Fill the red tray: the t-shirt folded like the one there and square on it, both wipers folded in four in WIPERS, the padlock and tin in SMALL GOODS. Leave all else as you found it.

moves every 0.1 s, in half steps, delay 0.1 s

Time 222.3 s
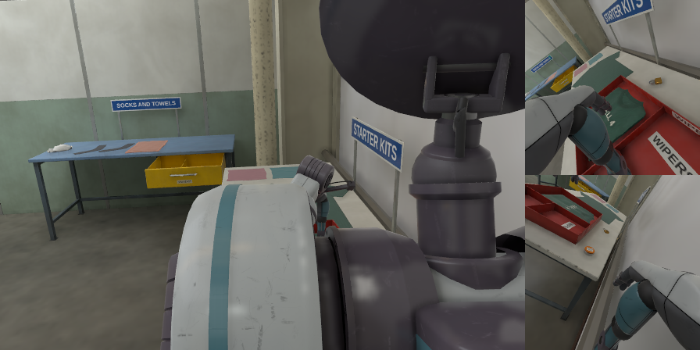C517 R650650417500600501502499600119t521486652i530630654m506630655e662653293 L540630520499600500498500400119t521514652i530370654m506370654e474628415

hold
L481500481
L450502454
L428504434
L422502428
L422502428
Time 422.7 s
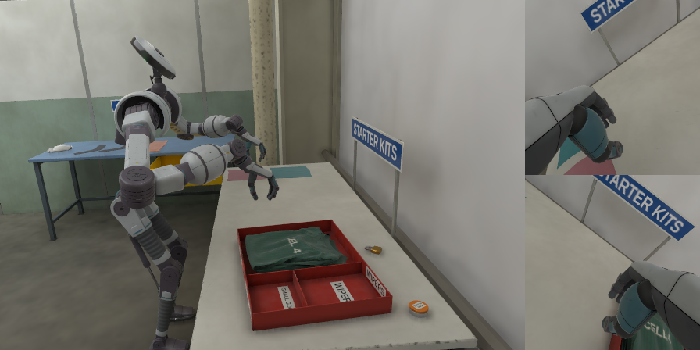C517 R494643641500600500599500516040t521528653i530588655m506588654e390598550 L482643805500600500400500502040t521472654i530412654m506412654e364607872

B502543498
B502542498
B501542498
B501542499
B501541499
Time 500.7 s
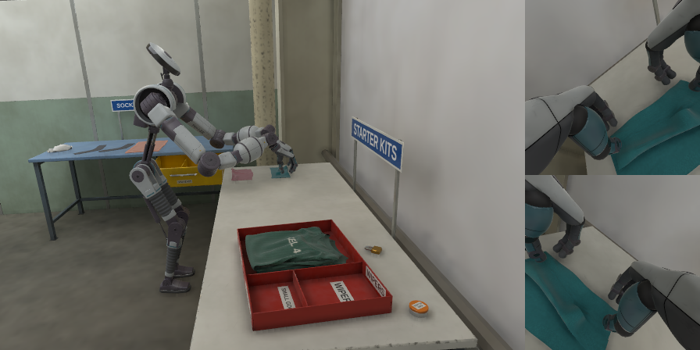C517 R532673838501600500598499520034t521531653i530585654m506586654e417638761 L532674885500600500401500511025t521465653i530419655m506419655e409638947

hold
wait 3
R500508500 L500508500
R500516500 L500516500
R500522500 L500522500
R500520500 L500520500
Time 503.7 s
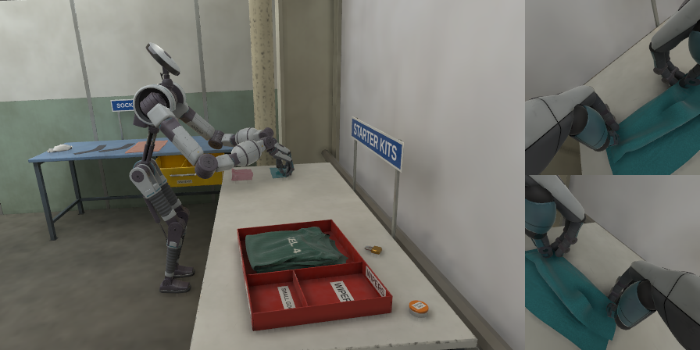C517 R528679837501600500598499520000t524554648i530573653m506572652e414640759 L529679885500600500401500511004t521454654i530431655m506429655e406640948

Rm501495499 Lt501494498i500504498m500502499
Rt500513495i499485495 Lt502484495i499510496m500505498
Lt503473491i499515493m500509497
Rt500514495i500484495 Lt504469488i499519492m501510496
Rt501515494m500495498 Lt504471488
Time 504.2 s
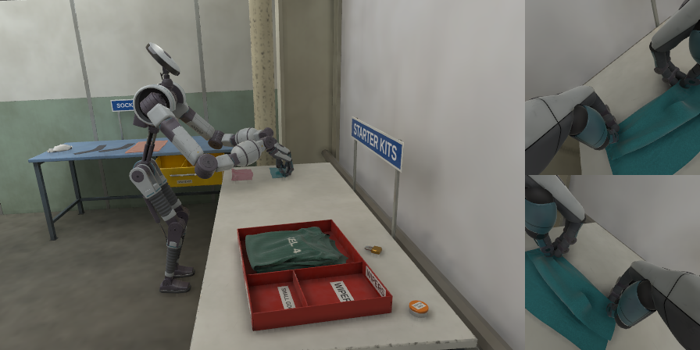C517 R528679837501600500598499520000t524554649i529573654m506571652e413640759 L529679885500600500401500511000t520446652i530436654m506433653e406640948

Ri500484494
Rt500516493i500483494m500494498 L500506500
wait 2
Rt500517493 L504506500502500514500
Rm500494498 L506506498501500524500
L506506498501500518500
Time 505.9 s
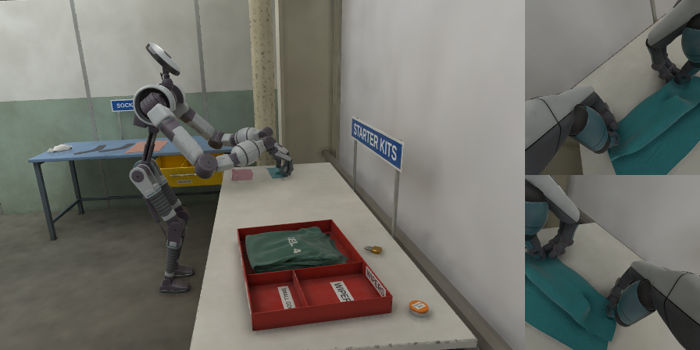C517 R528678837501600500598499520000t525554651i530572655m506568653e413640759 L525679886495600501401495511007t522455653i529428654m506429654e405640949

Ri499481492 L494506502t500509500i500496500m500493501
L494506502t500512500i500492500m500490501
L494506502t500509500i501494500m500492501
L494506502t500510500i501492500m500489501
L494506502t500509500i501492500m500489501
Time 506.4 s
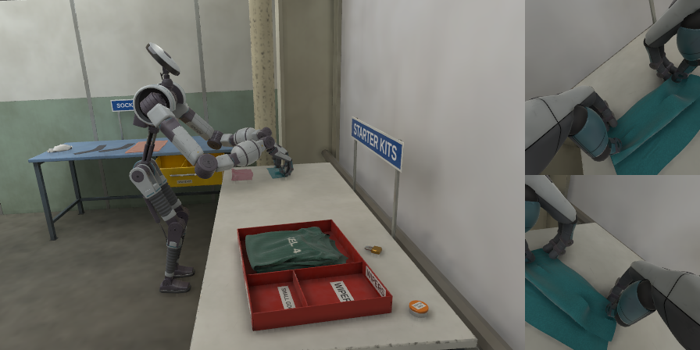C517 R528678837501600500598499520000t525554651i530572655m506568653e413640759 L523679886496600501401496511024t522466653i530422654m506422654e404641950

L494506502500500498500t500511500i500489500m500486501
L496506502i500490500m500488501
L496506500t499510500i499489500m499486501
L496506500t499510500i499489500m499487501
L494506500t500511500i500488500m499485501
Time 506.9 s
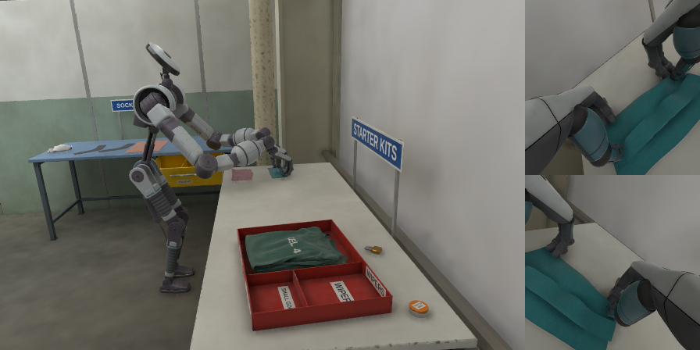C517 R528678837501600500598499520000t525554651i530572655m506568653e413640759 L522680886497600501401497511050t521478652i530407654m506408653e402641951

L494506502t500511500i500490500m500486501
L494506502498502500500t500505500i500490500m500486501
L496506502t500500501i500498501m500488501
L496506500i500501501m500490501
L494506500i500504501
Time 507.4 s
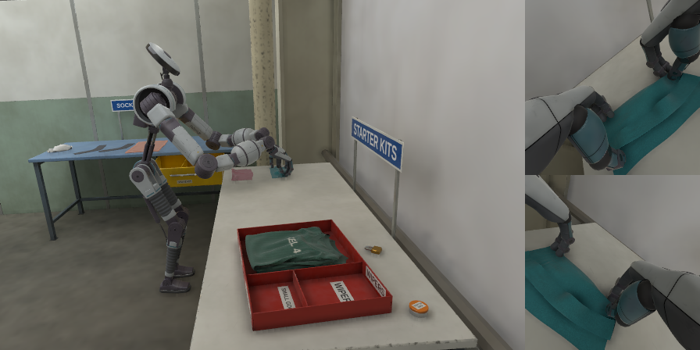C517 R528678837501600500598499520000t525554651i530572655m506568653e413640759 L520679886498600500401498512074t521488653i530394654m505393653e401642952

Lm501497501
Lm501501501
L500506500500500502500m501503502
Lm500505502
Lm500506501
Lm500507501
Lm500507500
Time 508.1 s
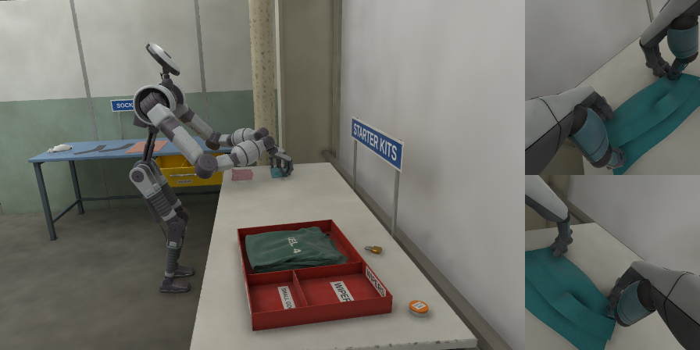C517 R528678837501600500598499520000t525554651i530572655m506568653e413640759 L520679886499600500401499512072t521486653i530397655m506391655e400642952

Lm500506500
Lm500505500
Lm500504500
hold
L500506502
L500502502
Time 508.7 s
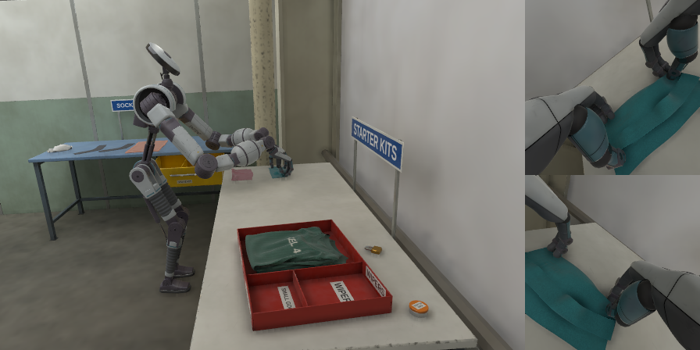C517 R528678837501600500598499520000t525554651i530572655m506568653e413640759 L520679886499600500401499512068t521486653i530398655m506399654e400642952

L498494502m500501500
L498488500m500502500
L500482500t500497500i500503500m500504500
L502480500t500494500i500507500m500507500
L504482500t500490500i500510500m500509500
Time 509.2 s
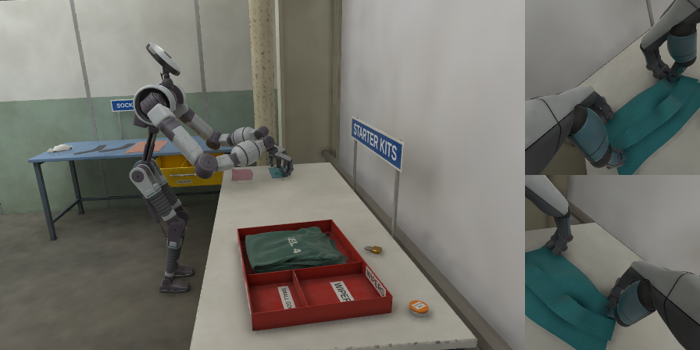C517 R528678837501600500598499520000t525554651i530572655m506568653e413640759 L519676886498600500401498512064t521485653i530399655m506402655e401642953

L508488498t500489500i500511500m500505500
L514494498500500498500t500490500i500506500m500505500
L518498497t500497500i500506500m500504500
L518500497t500497500m500504500
L518500497t500495499i500506499
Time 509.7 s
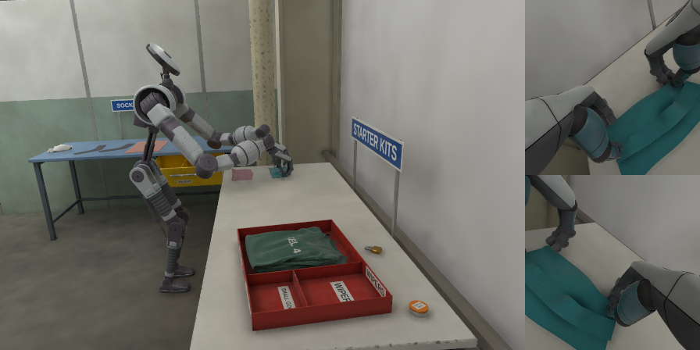C517 R528678837501600500598499520000t525554651i530572655m506568653e413640759 L523674886499600500401499512041t521473654i530411655m506412655e403640952

L518502497t501483496i500511497m500505498
L520502497500500498500t500499500i500501500m500501500
L520500495i500497501
L520500497m500498501
L516502497i500497500
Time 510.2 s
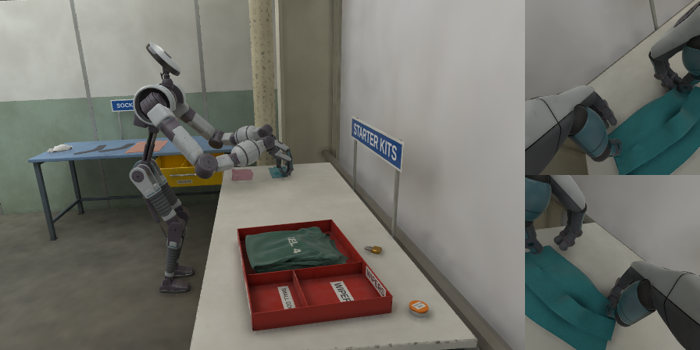C517 R528678837501600500598499520000t525554651i530572655m506568653e413640759 L528674885499600500401499512034t521469653i530415655m506414654e406639949

L512502498
L508508498
L504514500
L500520500e496502504
L500522500
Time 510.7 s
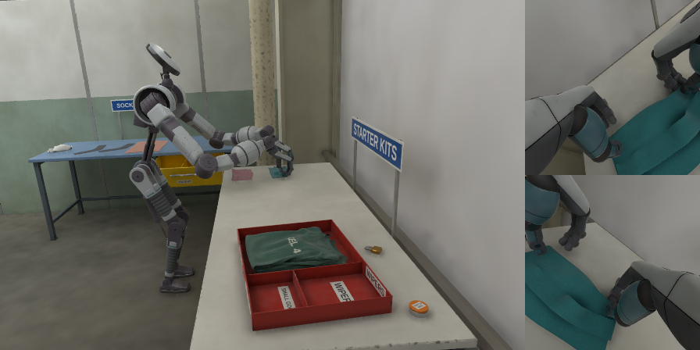C517 R528678837501600500598499520000t525554651i530572655m506568653e413640759 L530676885499600500401499512037t521471653i530413654m506414654e408639947

L502522500
L500522498
L500516500
hold
L500508500
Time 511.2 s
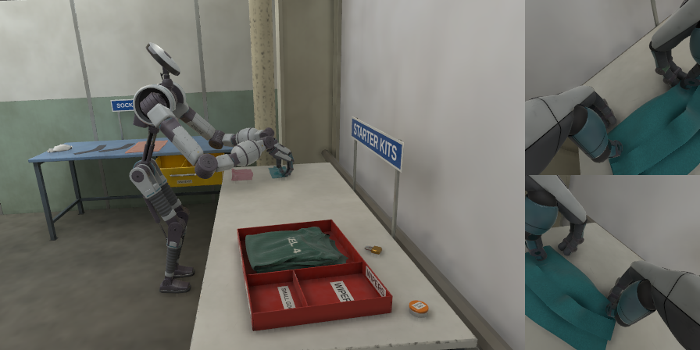C517 R528678837501600500598499520000t525554651i530572655m506568653e413640759 L530680885500600500401500512037t521471653i530413654m506414654e407640947

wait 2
L498508500
L496508500t501499500
L494508502
L494506502t501495500i500503500m500502500
L494506500t500500501i500501500
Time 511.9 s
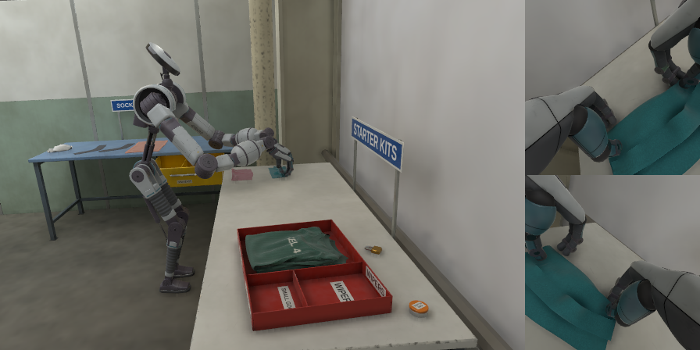C517 R528678837501600500598499520000t525554651i530572655m506568653e413640759 L529680885499600500401499512034t521468653i530413654m506414654e407640947

L494506500t500498500i500504500m500505500
L494508500t500497500i500504500m500505500
L494508502m500505500
L494506502t501498501i500504500m500505500
L494506502t501499501i500504500m500504500
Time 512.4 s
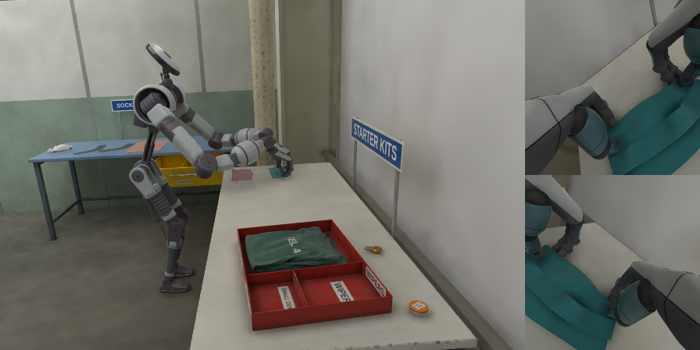C517 R528678837501600500598499520000t525554651i530572655m506568653e413640759 L527680885499600500401499512022t521462652i529419654m506420654e405640948

L494506502t500499501i500504500m500505500
L494508502t500498500i500505500
L494508502t500497500i500505500m500505500
L494508502t500497500i500505500m500506499
L494506502i500505500m500506500
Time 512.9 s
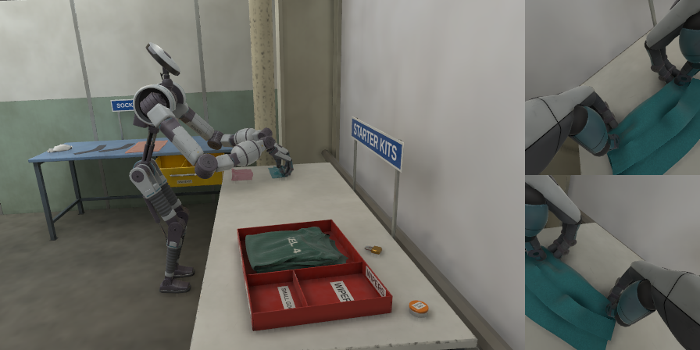C517 R528678837501600500598499520000t525554651i530572655m506568653e413640759 L526680885500600500401500512011t521457653i529425655m506426655e404641949

Lt500498501i500505500m500506500
Lt500498501i500506500m500505500
Lt500497501i500506500m500506500
L498508502t500496500i500506500m500507499
Lt500494499i500507499m500507499
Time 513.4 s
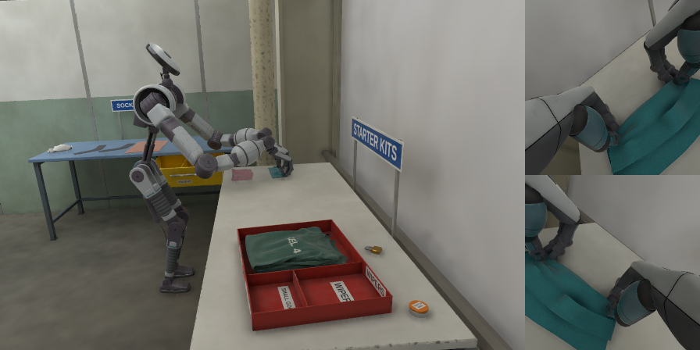C517 R528678837501600500598499520000t525554651i530572655m506568653e413640759 L525679885500600500401500512001t521454654i529432655m506433656e404641949

Li500507499m500506499
Lt501487496i500510496m500506497
Lt502476491i499517493m501509495
Lt503467486i499521490m501512493
Lt504468487i499521491
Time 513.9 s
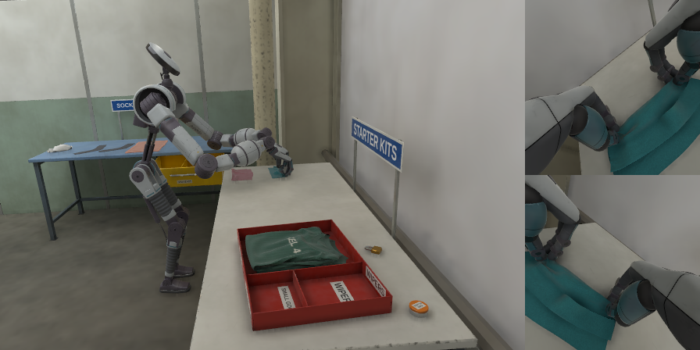C517 R528678837501600501598499520000t525554651i530572655m506568653e413640759 L525679885500600500401500512000t521453654i530435655m506436656e404641949

Lm501511494
hold
R500500500 L500504502500500498500
R500494500500500498500 L500496502
R500486500 L500488502500498496500
R498482500500500498500 L500484502
R498480500500500498500 L498484500500500496500
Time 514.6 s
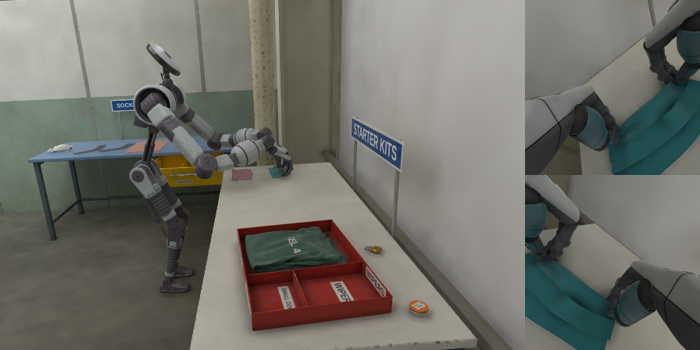C517 R528677837502600501598498520000t525554651i530572655m506567653e413640758 L525678885501600500401501511000t521453654i529435655m507437655e403642950

R498482500500500496500 L498482500
R498482502 L498482500500500496500
R498484502500500498500 L500482500
R498488502 L498488500498500498500
R500494500
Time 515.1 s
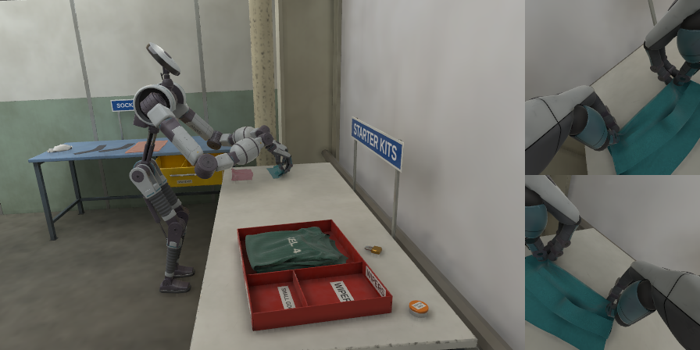C517 R527672837505600501598495520000t525554651i530572655m506566653e413639757 L525673885505600500401505511000t520452654i529435655m507437655e403641951

R500500500
hold
L500500498
hold
hold
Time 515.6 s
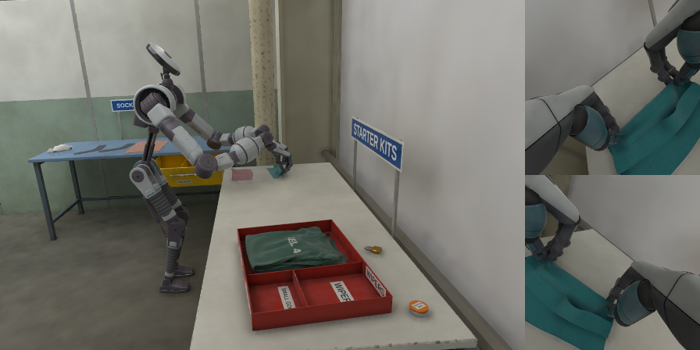C517 R527671837505600501598495520000t525554651i530572655m506566653e413639757 L525672885505600499401505511000t520452654i529435655m507437655e402641951

L500502498
R498502502
hold
R500502500
hold
R500500500 L500498500
R498490500502500498500 L498490500500500498500
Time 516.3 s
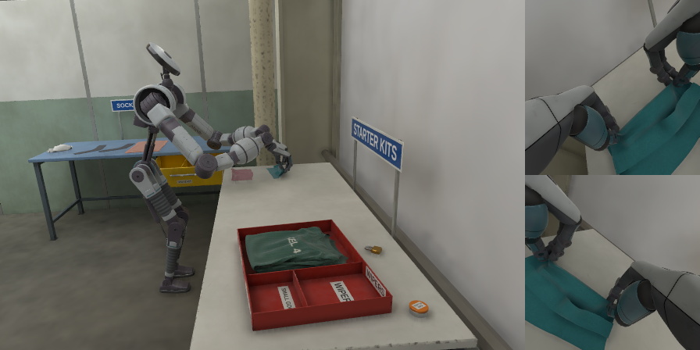C517 R527671837505600501598495520000t525554651i530572655m506566653e413639757 L525672884505600499401505511000t520452654i529435655m507437655e402641951

R496480500502500496500 L496480500500500496500
R494468500502500494500 L492470500500500494500
R492460502500500492500 L492460498500500492500
R494454500500500492500 L492454498500500492500e499492516
R494454500500500492500 L494454500498500492500
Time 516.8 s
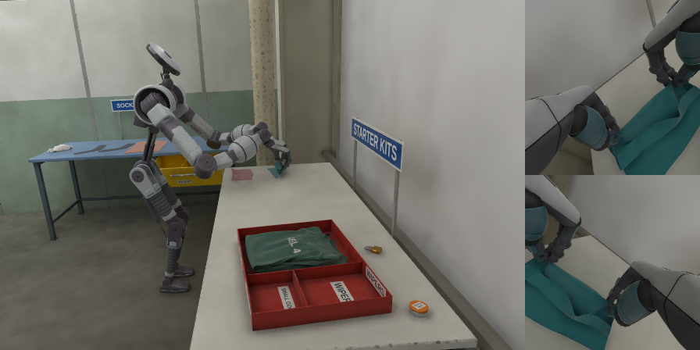C517 R526663838510599502597490520000t525554651i530572655m506566653e413639756 L524665884510599499401510511000t520452654i529435655m507438655e402641952

R498454498502500494500e502490486 L498454502498500494500
R498456500502500494500e504488488 L498456500498500494500
R500454500502500494500 L498452498500500494500
R500456500500500494500 L498456500500500494500
R500452500500500494500 L500454500500500494500
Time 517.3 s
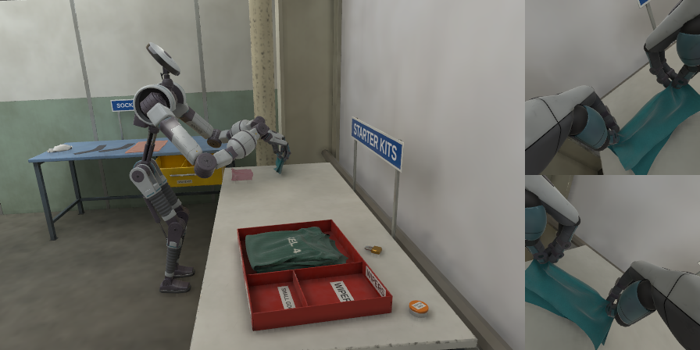C517 R526653838515599503597484520000t525554651i530572655m506566653e413637753 L523654884516599498402516511000t520452654i529435655m507438654e402639955

R502454500502500494500 L502456502498500496500
R502464500 L502464500498502496500
R502476500500500498500 L502474500
R500488500 L500488500500500498500
R500496500
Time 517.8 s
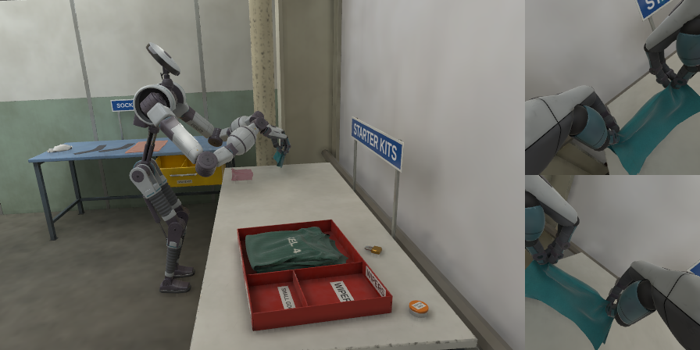C517 R526642838520598504596480520000t525554651i530572655m506566653e415635752 L524643884520598497403520511000t520452654i529435655m507438654e404637956

L500500500
hold
hold
hold
L500502500
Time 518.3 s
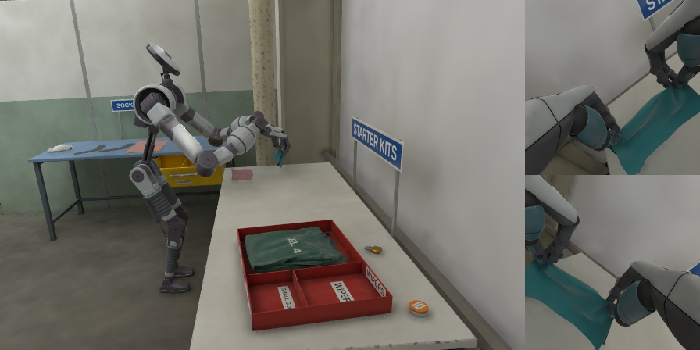C517 R526641838520598504596480520000t525554651i530572655m506566653e415635752 L524643884521598497403521511000t520452654i529435655m507438654e404637956

L500502502
hold
hold
hold
hold
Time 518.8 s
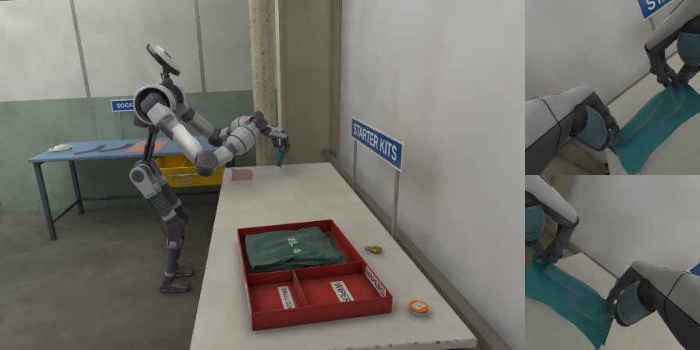C517 R526641838520598504596480520000t525554651i530572655m506566653e415635752 L524643884521598497403521511000t520452654i529435655m507438654e404637956

hold
hold
hold
hold
hold
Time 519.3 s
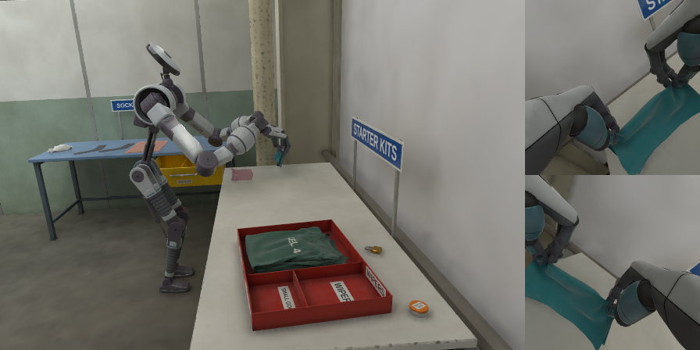C517 R526642838520598504596480520000t525554651i530572655m506566653e415635752 L524643884521598497403521511000t520452654i529435655m507438654e404637956

hold
R500506500 L502506500502500502500
R502512500500500504500 L504512500502500504500
R502520500500500506500 L506518498500500506500
R504524500498500508500 L506522500500500508500
R504528502498500510500 L508526500502500510500
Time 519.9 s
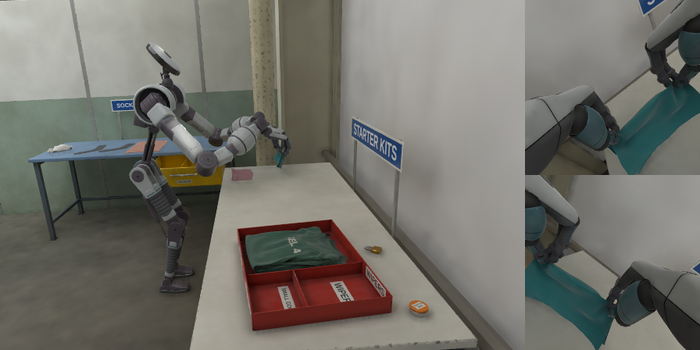C517 R526645838517598504596483520000t525554651i530572655m506566653e415635753 L525646884517598498402517511000t520452654i529435655m507438654e405637955

R506526502498500510500 L508526500502500510500
R506526502498500510500 L508526498502500510500
R506526500498500508500 L510524500502500508500
R508526500498500508500 L512522500500500506500
R508528500500500508500e508496504 L512524500500500508500
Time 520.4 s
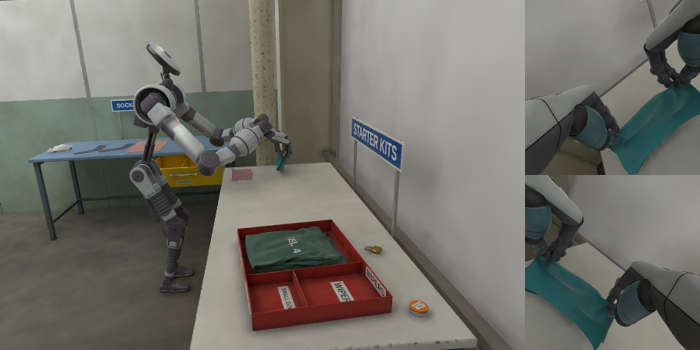C517 R528652838508600501598491520000t525554651i530572655m506566653e417635756 L527652884509600499401509511000t520452654i529435655m507438654e407636953

R510526500500500508500 L512524500502500508500
R512524498498500506500 L512522500502500506500
R512518500498500504500 L510518500500500506500
R508514502500500504500 L508514500500500504500
hold
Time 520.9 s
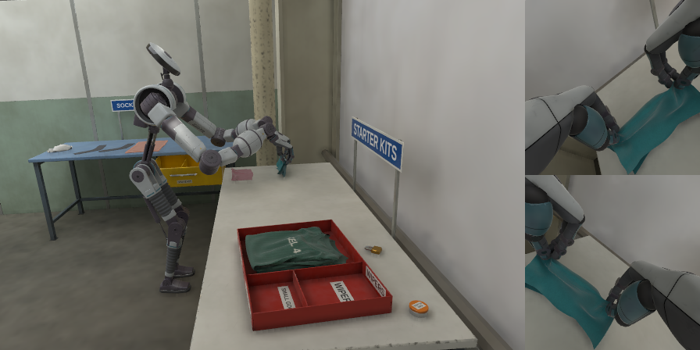C517 R530658838502600500598498520000t525554651i530572655m506566653e420634758 L529658884502600499401502511000t520452654i529435655m507438654e410635950

hold
hold
hold
hold
hold
R508500500 L504502500500498500500
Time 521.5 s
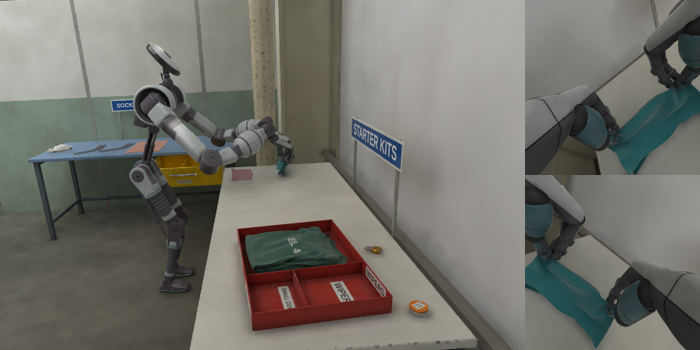C517 R530658838502600501598498520000t525554651i530572655m506566653e420634759 L530659884502600500401502511000t520452654i529435655m507438654e410635949

R514500502 L510506502500496500500
R524502505500498500500 L514510502500494500500
R530504505500496500500 L516514503500494500500
R532502503500496500500 L518516501500494500500e508496492
R532502503500496500500 L518518501
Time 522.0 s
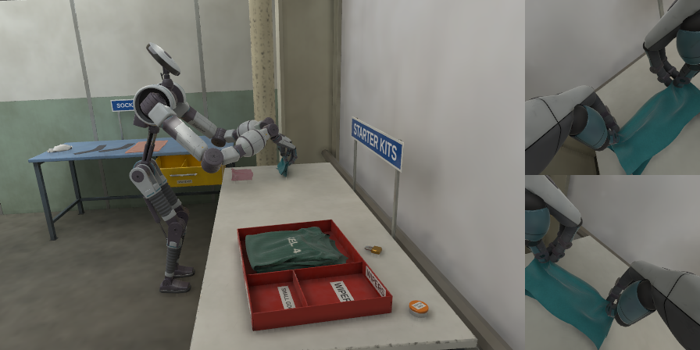C517 R536659839501600501598499522000t525554651i530572655m506566653e422632761 L533661885502600500400502507000t520452654i529435655m507438654e411635948

R530508503500494500500 L516518503500496500500
R526516503 L512520502500496500500
R526518503500496498500 L514518502500496500500
R524520503500496498500 L514518500500496498500
R522524503500496498500 L514520500
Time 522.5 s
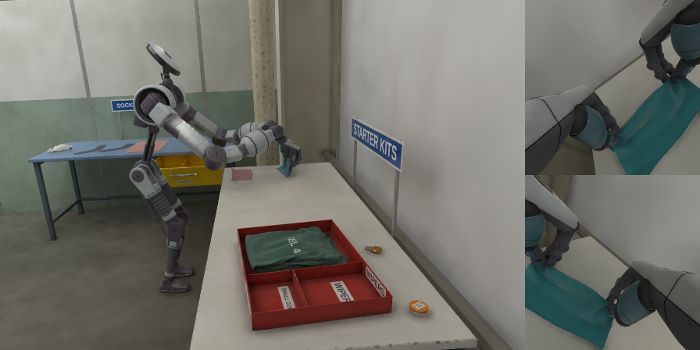C517 R543662839501600500597499526000t525554651i530572655m506566653e426630765 L537666885502600500400502504000t520452654i529435655m507438654e413635945

R520526503500496500500 L512520500500498500500
R518526501500496500500 L512520502500496500500
R518526501500496500500 L510520500
R514528500500496498500 L510522500502496500500
R512528502500496498500 L510520500
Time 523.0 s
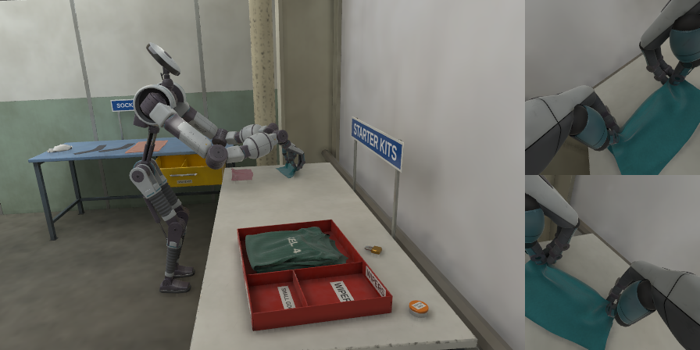C517 R548669840501600500595499530000t525554651i530572655m506566653e428629769 L540671886502600500400502501000t520452654i529435655m507438654e414636942

R510524500 L508516500
R506516500500498500500 L504512500
R504508500 L502506500500498498500
hold
hold
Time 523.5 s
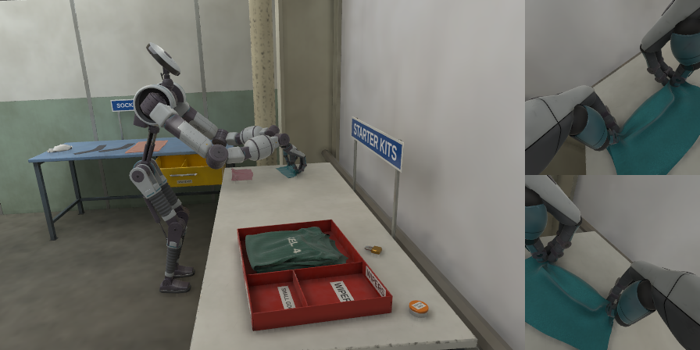C517 R550674840502600500595498532000t525554651i530572655m506566653e428629771 L541675886502600500400502499000t520452654i529435655m507438654e414636941

hold
hold
R500502500 L498502500500500502500
R500504498 L494502498
R498506498 L490502498
R498508498 L488504496
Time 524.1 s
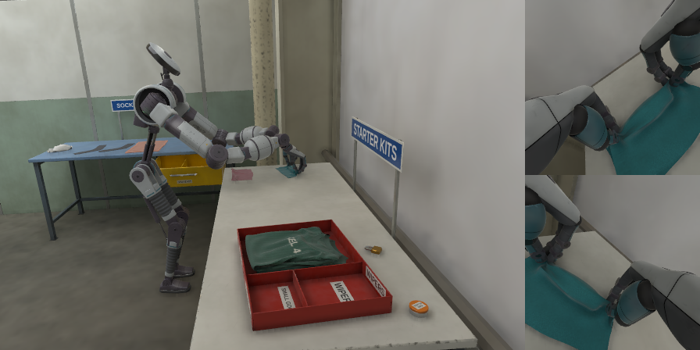C517 R550674840502600500595498532000t525554651i530572655m506566653e428629771 L540675885502600500400502499000t520452654i529435655m507438654e414637940

R500508500 L488506496
R500510500 L488508496500500502500
R500510500 L490508498
R500510498 L492508496
R500506498 L494508496
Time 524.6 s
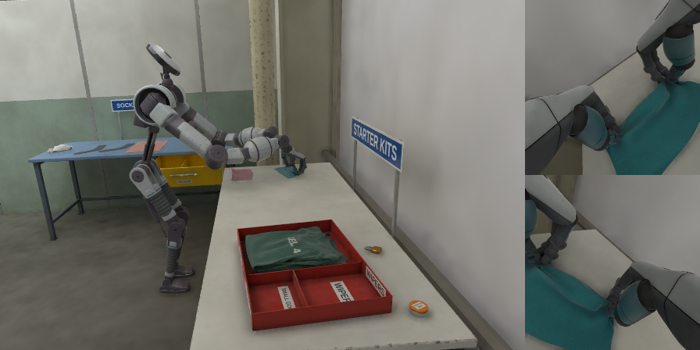C517 R550677840502600500595498532000t525554651i530572655m506566653e428630771 L537677885501600500400501499000t520452654i529435655m507438654e412638941

R500506498 L496508498
R500504500
R500504500500500502500 L498502500
R500502500
hold
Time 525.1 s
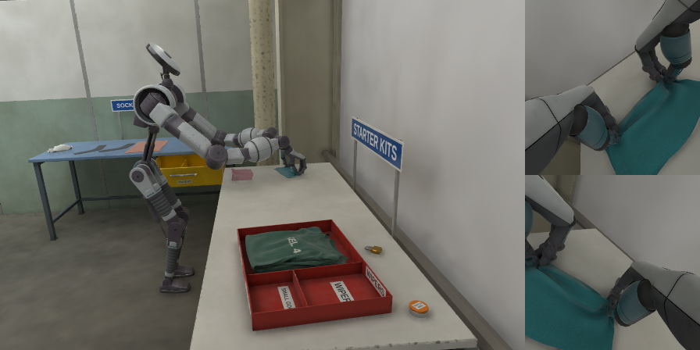C517 R550677839501600500595499532000t525554651i530572655m506566653e428630771 L536678884501600500400501499000t520452654i529435655m507438654e411639941

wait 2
Rt499513495i499485495m500498499 Lt504477491i500514494m500505497
Rt498500500i499494498m500503501 Lt502492497i501500499m499496499
Rt497490502i500501499m500507501 Lt501504499i501492499m499489500
Rt497487503i500503500m500508502 Lt501507500i500490500m500489500
Rt497487502m500507501 Lt500509500i500491499m500490500
Rm500503501 Lt500505500i500496500m500496500
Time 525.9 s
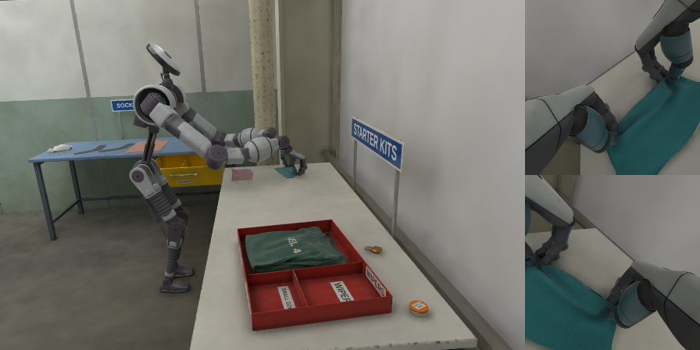C517 R550677839501600500595499532001t523549652i530571654m506571654e428630771 L536678884501600500400501499000t521452652i530432654m506431654e411639941

Rt500498500m500501500 Lt500501500m500499500
Ri500501500 Lt500502500i500498500m500499500
R504500502t501499500i500502500m500502500 L502502500
R508500502t501500500m500501500 L504502500
R508500504t500496500i500504500m500504500 Lt500504500i500497500m500496500
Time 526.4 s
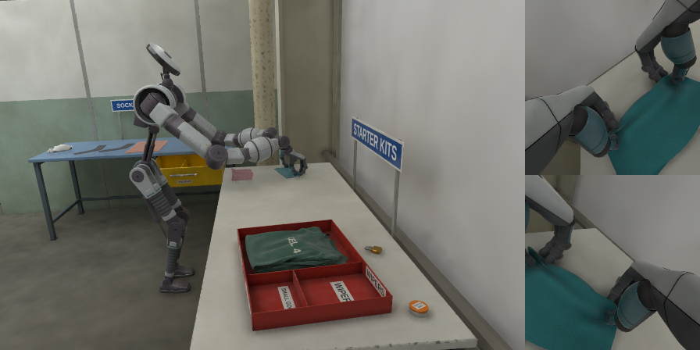C517 R550677839501600500595499532015t521540653i530575655m506576654e428630771 L537678884501600500400501499016t521460653i530424654m506424654e411639941

R506502502t500499500i500501500m500501500 L502500500t500502500m500498500
R506500502t500496500i500504500m500504500 L502502500t500505500i500495500m500495500
R506500502t500499500i500501500m500501500 Lt500502500i500498500m500498500
R506500502t500496500i500504500m500504500 L502500498t500505500i500495500m500495500
R506502502t500494500i500506500m500506500 L502502500t500505500i500496500m500496500
